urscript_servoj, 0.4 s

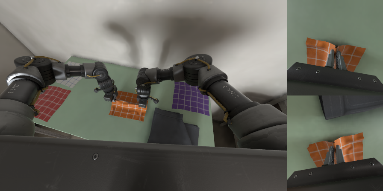R joints 77 -5 -112 81 -68 -10 96, 448 19 849, 0 0 -100, -99 16 0, 9. L joints 75 33 -106 96 -67 -15 53, 484 245 849, 1 0 -100, 99 -16 1, 8. Torso joints 834. Base. Head 3 58. Camera 118 4 1516, 53 3 -85, 5 -100 0
servoj([1.3456, -0.0929, -1.9465, 1.4085, -1.1822, -0.1664, 1.6737]) # right
rq_move(235) # right
servoj([1.3169, 0.5726, -1.8497, 1.6712, -1.1690, -0.2567, 0.9164]) # left
rq_move(236) # left
set_torso([0.834])
set_base([0.000, 0.000, 0.0000])
set_head([0.0512, 1.0120])

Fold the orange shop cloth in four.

servoj([1.4501, -0.0818, -1.9125, 1.5485, -1.2476, -0.1793, 1.8067]) # right
rq_move(244) # right
servoj([1.4022, 0.6108, -1.8087, 1.7969, -1.2324, -0.2635, 0.9861]) # left
rq_move(244) # left
set_base([0.000, 0.000, 0.0003])
set_head([0.0485, 1.0116])
